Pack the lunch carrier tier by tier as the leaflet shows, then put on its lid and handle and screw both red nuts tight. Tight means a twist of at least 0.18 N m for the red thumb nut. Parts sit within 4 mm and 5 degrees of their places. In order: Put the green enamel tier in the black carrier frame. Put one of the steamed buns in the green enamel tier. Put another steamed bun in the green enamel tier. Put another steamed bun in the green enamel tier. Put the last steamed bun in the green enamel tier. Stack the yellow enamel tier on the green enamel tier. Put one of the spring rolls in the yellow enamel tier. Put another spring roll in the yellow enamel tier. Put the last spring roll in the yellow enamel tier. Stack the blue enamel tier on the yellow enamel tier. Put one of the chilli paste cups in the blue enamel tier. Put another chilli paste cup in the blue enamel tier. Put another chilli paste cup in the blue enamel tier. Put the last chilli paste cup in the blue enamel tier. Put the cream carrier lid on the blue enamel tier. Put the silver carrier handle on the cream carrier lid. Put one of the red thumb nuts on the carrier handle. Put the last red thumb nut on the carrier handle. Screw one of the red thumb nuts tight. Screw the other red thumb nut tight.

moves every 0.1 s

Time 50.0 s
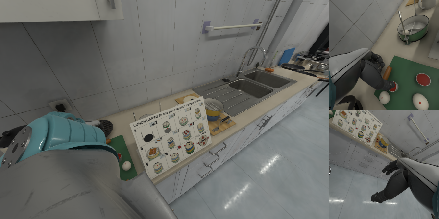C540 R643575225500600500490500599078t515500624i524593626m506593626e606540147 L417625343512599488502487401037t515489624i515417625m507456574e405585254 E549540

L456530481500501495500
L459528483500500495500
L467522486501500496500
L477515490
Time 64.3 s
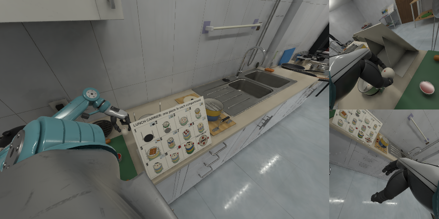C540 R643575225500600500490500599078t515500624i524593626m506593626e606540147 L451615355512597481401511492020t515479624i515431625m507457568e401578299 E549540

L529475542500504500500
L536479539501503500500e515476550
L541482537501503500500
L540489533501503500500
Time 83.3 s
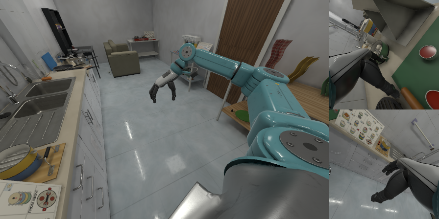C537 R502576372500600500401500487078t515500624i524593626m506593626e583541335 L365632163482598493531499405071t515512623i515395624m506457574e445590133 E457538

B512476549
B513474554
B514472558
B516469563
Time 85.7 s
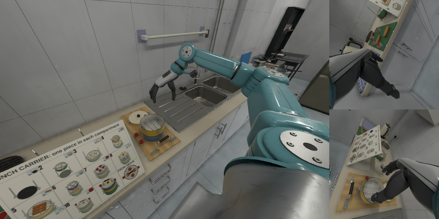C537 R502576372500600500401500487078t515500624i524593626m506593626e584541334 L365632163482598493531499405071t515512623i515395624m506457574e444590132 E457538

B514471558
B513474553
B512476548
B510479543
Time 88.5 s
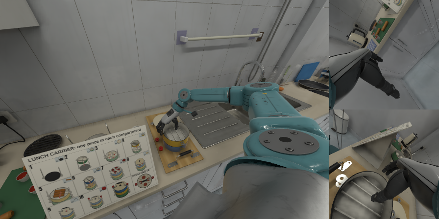C537 R509623364503600501406503467078t515500624i524593626m506593626e583552336 L365632163482598493531499405071t515512623i515395624m506457574e447590133 E457538

hold
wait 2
R501509500
R501518500e496501502
R500524500e493505503
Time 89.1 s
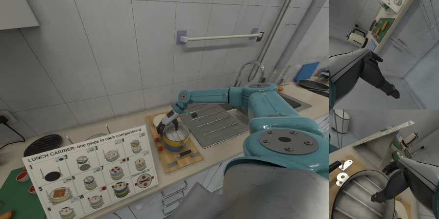C537 R509627364503600500406503467078t515500624i524593626m506593626e582552336 L365632163482598493531499405071t515512623i515395624m506457574e447590133 E457538

R499523501
R500523499
R500518500
R500511500
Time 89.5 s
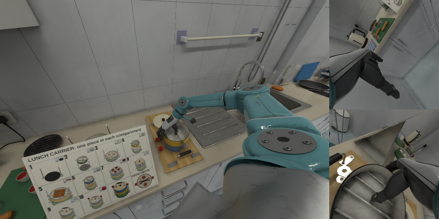C537 R509636364503600500406503467078t515500624i524593626m506593626e580556337 L365632163482598493531499405071t515512623i515395624m506457574e447590133 E457538

hold
hold
Rt500503500i500499500m500498500
Rt500505500i500497500m500495500
hold
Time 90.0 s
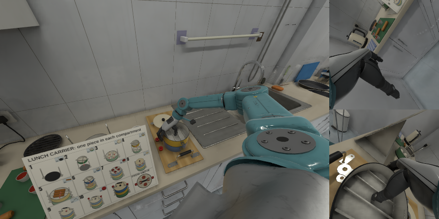C537 R509637364503600501406503467072t515503624i524591626m506590626e580556337 L365632163482598493531499405071t515512623i515395624m506457574e447590133 E457538

Rt500505500i500497500m500495500
Rt500505500i500497500m500495500
Ri500497500m500495500
Rt500504500i500497500m500495500
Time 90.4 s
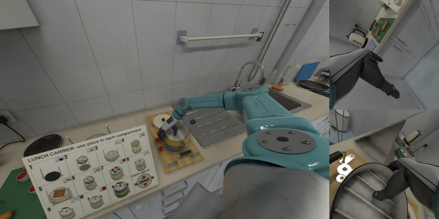C537 R509637365503600501406503467063t516508624i524587626m506584626e580556337 L365632163482598493531499405071t515512623i515395624m506457574e447590133 E457538

Rt500504500i500497500m500495500
Rt500499500i500497500m500499500
Ri500496500
hold
Ri500496500
Rt500506500i500499500m500497499
Rt501519498i499493499m500491498
Rt501531495i499487498m500485496
Rt502533494i499484498m500484496
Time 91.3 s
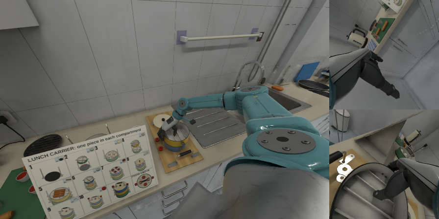C537 R509637365503600501406503467056t515511624i524582625m506582625e580556337 L365632163482598493531499405071t515512623i515395624m506457574e447590133 E457538

R500500500t502534493i499482498m500481496
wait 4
R500494500
R500487500
R500481500
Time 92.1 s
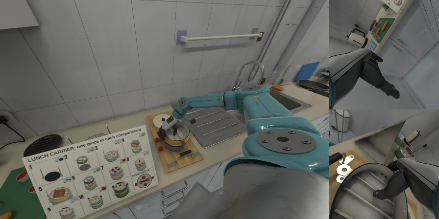C537 R509635364503600501406503467055t516510625i524581626m507581625e580555337 L365632163482598493531499405071t515512623i515395624m506457574e447590133 E457538

R500480500
R500486500
hold
hold
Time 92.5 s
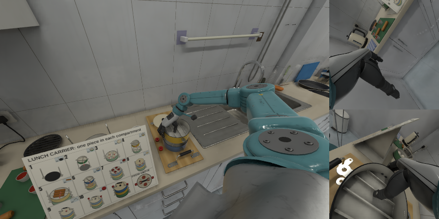C537 R509629364503600501406503467055t516510625i524581626m507581625e582553337 L365632163482598493531499405071t515512623i515395624m506457574e447590133 E457538

hold
R500488500
R500476501500502499500
R500469504501508499500
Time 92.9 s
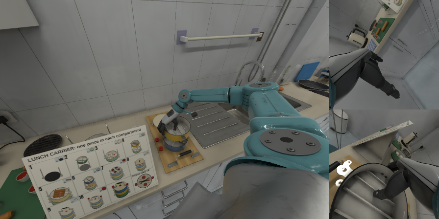C537 R509623365503600501405503469055t515510625i524581626m507581625e583552336 L365632163482598493531499405071t515512623i515395624m506457574e447590133 E457538

R501471507500514499500
R501479509500517500500
R501488510500519500500
R501493509500519500500
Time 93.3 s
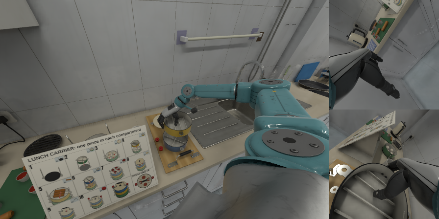C537 R509616369503600500400503494055t516510625i524581626m507581625e587548334 L365632163482598493531499405071t515512623i515395624m506457574e447590133 E457538

R502494510500519500500
R501494510500519499500
R501494510500520499500
R501493509500520500500t503535492i498483497m499483496
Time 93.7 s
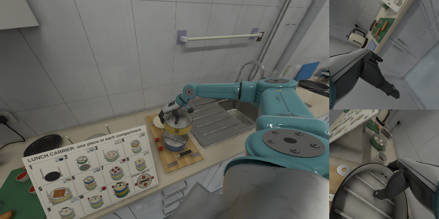C537 R510614373503600499403504522055t516510625i524581626m507581625e590547333 L365632163482598493531499405071t515512623i515395624m506457574e447590133 E457538

R501493509501519500500
R502494510500519499500
R501494510500519499500
R501494510500520500500
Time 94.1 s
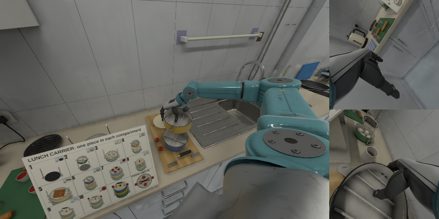C537 R510611377503600498412504548055t516511625i524581625m506581625e591546332 L365632163482598493531499405071t515512623i515395624m506457574e447590133 E457538

R501494509500520500500
R502494509500520499500
R501494510500519499500
R501494510500519500500
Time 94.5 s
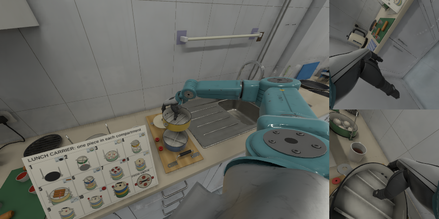C537 R511609381503600497429504570055t516511625i524581625m506581625e590546332 L365632163482598493531499405071t515512623i515395624m506457574e447590133 E457538

R501493509500519500500
R502493509500520500500
R501494509500520499500
R501494510500519499500e490498507
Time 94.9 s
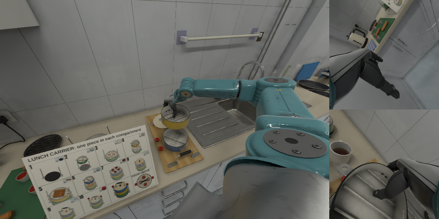C537 R512607385502600497452504587055t516511625i524581625m506581625e588546333 L365632163482598493531499405071t515512623i515395624m506457574e447590133 E457538

R501494510500519500500
R502493510500519500500
R502495509499519500500
R501494509499520500500
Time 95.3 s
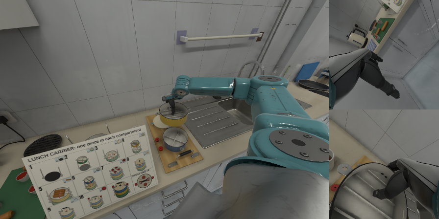C537 R513605389501600496477504597055t516511625i524581625m506581625e585546336 L365632163482598493531499405071t515512623i515395624m506457574e447590133 E457538

R501494509500520499500
R501494510500519499500t501534493
R501494509500519499500
R501493509500519500500
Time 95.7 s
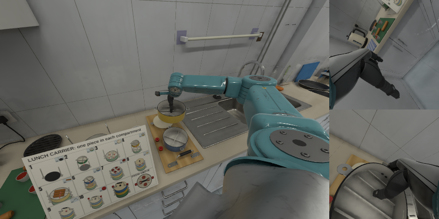C537 R513603393501600496506504600055t516511625i524581625m506581625e579547339 L365632163482598493531499405071t515512623i515395624m506457574e447590133 E457538

R501493509500519500500
R501495508500516500500
R501496506499513499500
R501497504499508500500
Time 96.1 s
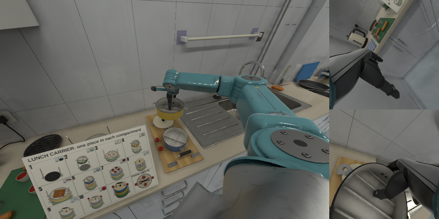C537 R514601396500600496527504596055t516511625i524581625m506581625e574548341 L365632163482598493531499405071t515512623i515395624m506457574e447590133 E457538

R500498501500503500500
R500499500500500500500
hold
hold
B500500503
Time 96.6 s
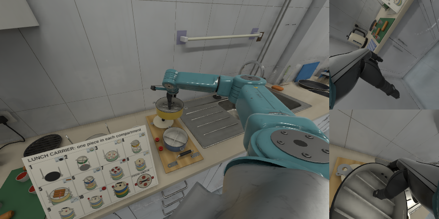C537 R514601396500600496528504596055t516511625i524581625m506581625e573548342 L365632163482598493531499405071t515512623i515395624m506457574e447590133 E457538

B501499511
B501497523
B502496535
B502495546
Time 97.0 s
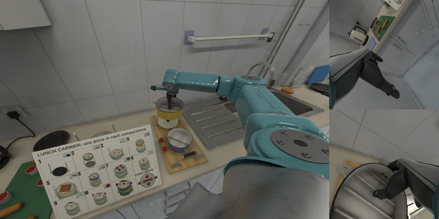C537 R514601396500600496528504596055t516511625i524581625m506581625e573548342 L364632163482598493531499405071t515512623i515395624m506457574e447590133 E457538

B503494555
B503493563
B503493569
B504493574
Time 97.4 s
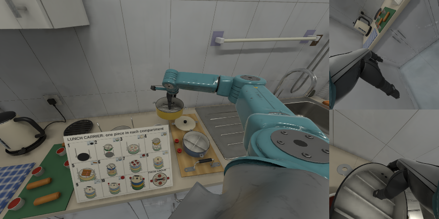C538 R514601396500600496528504596055t516511625i524581625m506581625e573548341 L365632163482598493531499405071t515512623i515395624m506457574e447590132 E457538

B504492576
B504492577
B504492576
B504492572
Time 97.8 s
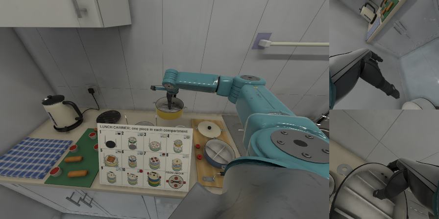C537 R513601396500600496528504596055t516511625i524581625m506581625e573548342 L364632163482598493531499405071t515512623i515395624m506457574e447590133 E457538

B503493567
B503494560
B502495551
B502496541
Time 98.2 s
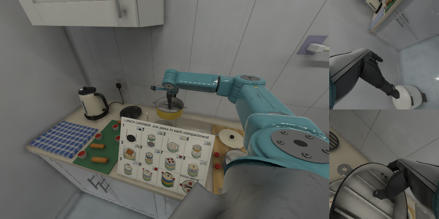C537 R514601396500600496528504596055t516511625i524581625m506581625e573548342 L365632163482598493531499405071t515512623i515395624m506457574e447590133 E457538

B501497530
Rt501534492m501483496 B501498519
hold
hold
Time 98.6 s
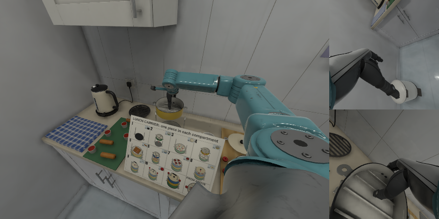C537 R514601396500600496528504596055t515510624i524581625m507581625e573548342 L365632163482598493531499405071t515512623i515395624m506457574e447590133 E457538

R500500500 B500500500
R500507499500499500500
R500515498
R500520498500499500500
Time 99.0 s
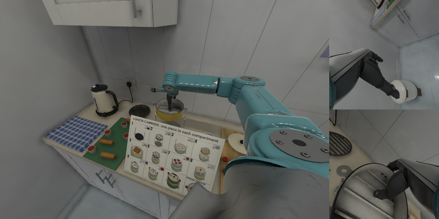C537 R514604396500600496527504596055t515510624i524581625m507581625e573549341 L365632163482598493531499405071t515512623i515395624m506457574e447590133 E457538

R500521499
R500520499
R500517499
R500509500
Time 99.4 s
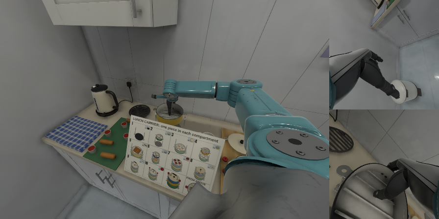C537 R514612395500600496527504596055t515510624i524581625m507581625e572551341 L365632163482598493531499405071t515512623i515395624m506457574e447590133 E457538

hold
R500499500
hold
Rt503535492m499483496
R502501500
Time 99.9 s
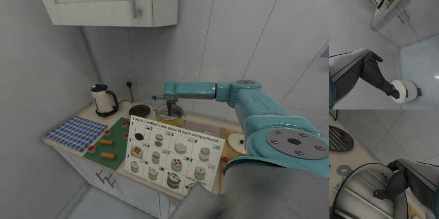C537 R514613395500600496527504596055t515510624i524581625m507581625e572552341 L365632163482598493531499405071t515512623i515395624m506457574e447590133 E457538

R503504499499502500500
R503504499
hold
R501500500500501500500
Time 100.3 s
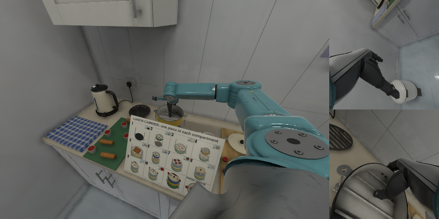C537 R514615395500600496529504596055t515510624i524581625m507581625e572552341 L365632163482598493531499405071t515512623i515395624m506457574e447590133 E457538

hold
R500499500
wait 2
R500500501500499501500t504535492
R500502501
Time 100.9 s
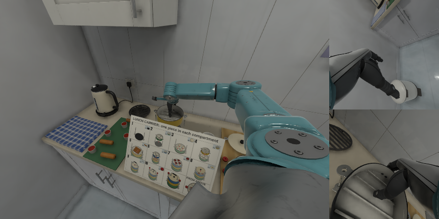C537 R514615395500600496529504596055t515510624i524581625m507581625e573552341 L365632163482598493531499405071t515512623i515395624m506457574e447590133 E457538

R500504500
R500505500
R500504500
R500503500
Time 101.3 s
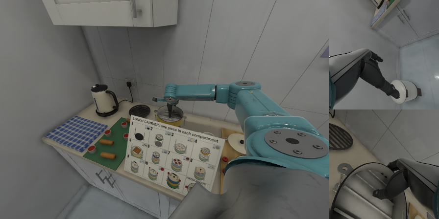C537 R515617396499600496528504596055t516510624i524581625m507581625e572553341 L365632163482598493531499405071t515512623i515395624m506457574e447590133 E457538

hold
hold
hold
R500497499500499499500
R499496498500498498500
